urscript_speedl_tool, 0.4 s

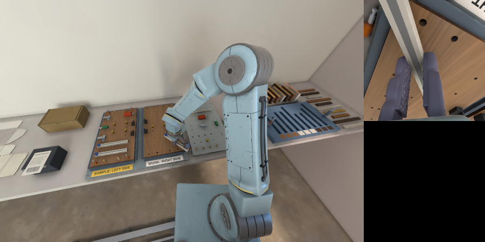R -38 596 359, -1 100 -2, -61 -2 -79, 14. Base. Head 2 49. Camera 656, 0 76 65, 100 0 0

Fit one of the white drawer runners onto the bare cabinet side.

speedl(in_tool([-0.041, 0.014, -0.003, 0.02, -0.02, 1.52]), a=5)
rq_move(255)
set_base([0.000, 0.000, 0.000])
set_head([0.00, 0.00])
